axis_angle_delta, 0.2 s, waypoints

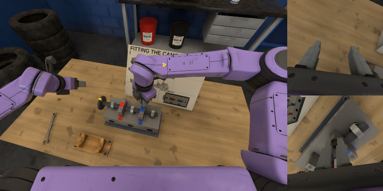R 391 -1 152, 0 0 -100, -77 -64 0, 12. L 480 331 176, 62 0 -79, 0 -100 0, 61. Base. Head 0 56. Camera 121 1 610, 56 0 -83, 0 -100 0

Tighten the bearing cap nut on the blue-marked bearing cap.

right position: 0.1 -0.1 0.0; rotation: 0.00 0.00 -1.00 13.2; gripper: 0.0
left position: 0.0 0.0 0.0; rotation: -0.12 0.48 -0.87 0.1
base: 0.0 0.0 0.0
